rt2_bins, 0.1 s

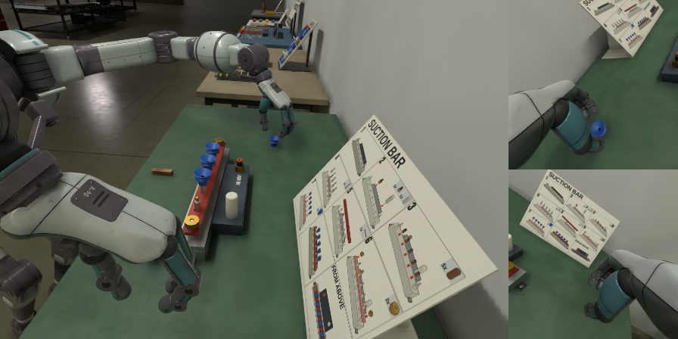R 892 -282 183, 0 0 -100, 96 27 0, 38, tips 21 29 153, 34 87 155, 9 87 154. L 853 471 67, 0 1 -100, -97 26 0, 53, tips 21 -21 154, 34 -95 155, 9 -94 155. Base. Camera 1069 -444 497, -25 80 -54, 94 33 5

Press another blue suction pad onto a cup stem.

0 128 128 128 128 128 128 174 128 128 128 128 128 128 128 128 128 129 128 121 128 128 128 160 128 125 128 128 130 128 128 130 128 128 128 128
